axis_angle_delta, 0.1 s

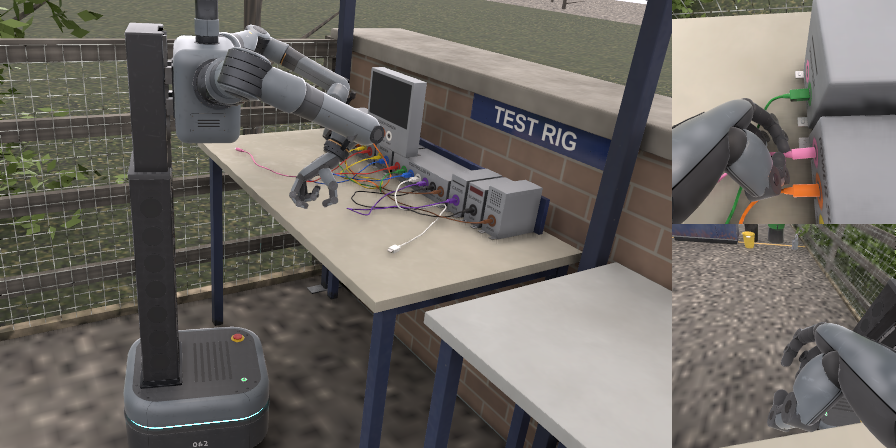R 279 -436 991, 4 -47 -88, -97 19 -15, 18, tips 17 23 108, 26 71 109, 6 44 75, -13 40 67. L 571 418 875, 56 -9 -82, 52 -73 44, 0, tips 14 -42 105, 24 -52 108, 6 -45 63, -14 -43 56. Base. Camera -23 -1766 1568, 23 88 -41, 97 -23 7

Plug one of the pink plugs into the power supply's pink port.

right position: 0.1 0.0 -0.1; gripper: 1.8; thumb: 0.0 0.0 0.0; index: 0.0 0.0 0.0; middle: 0.0 0.0 0.0; ring: 0.0 0.0 0.0
left position: 0.2 -0.3 0.1; rotation: -0.30 0.21 -0.93 0.5; thumb: 0.3 0.8 0.2; index: 0.1 -0.6 0.0; middle: 0.0 0.1 0.7; ring: 0.0 0.2 0.6
base: 0.0 0.0 0.0
